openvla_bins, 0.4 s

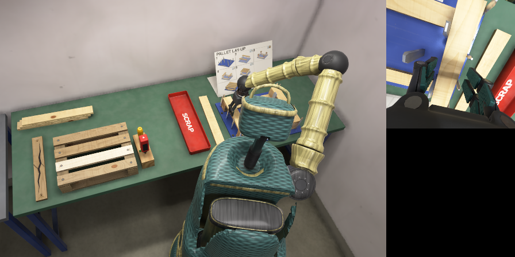R 263 -108 1878, -7 59 81, -94 23 -25, 68. Base. Camera 1568, 7 -58 -81

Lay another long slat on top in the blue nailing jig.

105 121 102 128 130 131 168 128 128 128
